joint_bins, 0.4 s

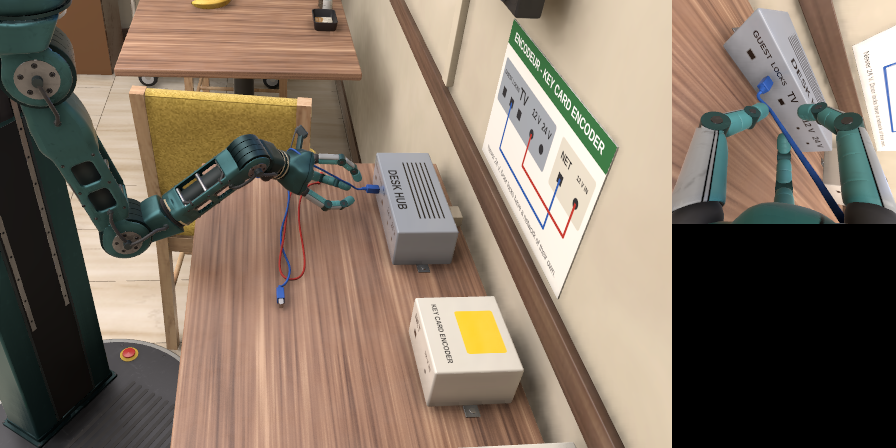R joints -50 8 116 24 -74 57, 418 413 77, 76 54 -36, 65 -60 47, 40, tips 0 -30 154, 24 14 153, -23 14 153. Torso joints 572. Base. Camera 887 -583 855, -35 70 -62, 87 49 7

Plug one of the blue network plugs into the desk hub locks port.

122 146 133 88 60 77 65 128 129 127 128 128 128 128 128 128 128 128 128 128
